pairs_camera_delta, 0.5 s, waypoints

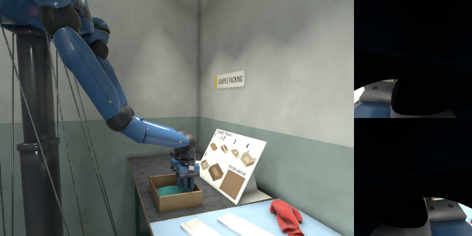R 50 331 954, 1 100 9, 96 -4 29, 19. L 22 323 1044, 1 100 9, -96 4 -29, 19. Base. Camera 462, -1 -100 -10

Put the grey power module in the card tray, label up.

R: position x=+7 y=-15 z=+1 rotation rx=+0.0 ry=+0.1 rz=-0.1 | L: position x=+7 y=-15 z=+0 rotation rx=+0.0 ry=+0.1 rz=-0.1 | base forward=+0 left=+0 turn_left=+0.0
